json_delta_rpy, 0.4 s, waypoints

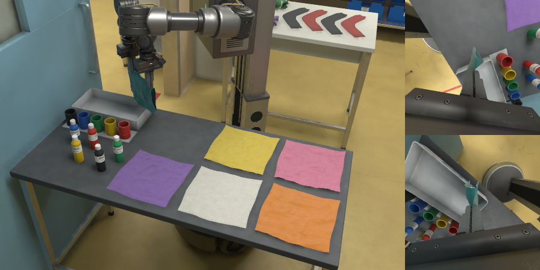R 420 -81 216, -1 0 -100, -96 -28 0, 2. L 375 74 217, 0 1 -100, 96 28 0, 2. Base. Camera 632 1629 1142, -24 -76 -61, -96 29 1

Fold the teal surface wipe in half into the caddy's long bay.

{"right": {"position": {"x": 0.5, "y": 2.1, "z": -0.2}, "rotation": {"roll": -0.1, "pitch": 0.0, "yaw": -0.1}, "grip": 0.00}, "left": {"position": {"x": -0.6, "y": 2.0, "z": -0.1}, "rotation": {"roll": -0.1, "pitch": 0.0, "yaw": -0.1}, "grip": 0.00}, "base": {"forward": 0.0, "left": 0.0, "turn_left": -0.9}}
